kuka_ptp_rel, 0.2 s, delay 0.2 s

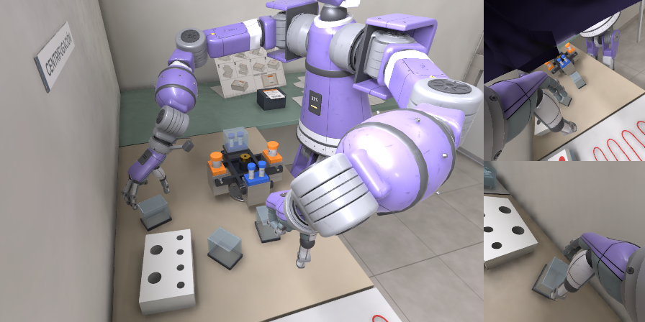R joints 96 23 -113 78 50 -47 76, 585 -68 96, 0 0 -100, 100 6 0, 82, tips 15 -2 125, 24 95 126, 6 95 126, -10 40 66. L joints 100 52 -90 50 124 -103 -108, 467 369 251, 0 0 -100, 34 94 0, 61, tips 15 -9 124, 24 -84 125, 6 -84 126, -10 -40 66. Torso joints 526. Base. Camera 733 610 657, -46 -68 -56, -83 56 0

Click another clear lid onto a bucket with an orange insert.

R: PTP_REL {A1 -0.87, A2 -0.12, A3 -0.03, A4 -0.42, A5 -0.90, A6 0.38, A7 0.44}
R: GRIP(81.8)
L: PTP_REL {A1 0.00, A2 -0.03, A3 0.00, A4 -0.06, A5 0.00, A6 -0.02, A7 -0.02}
L: GRIP(61.0)
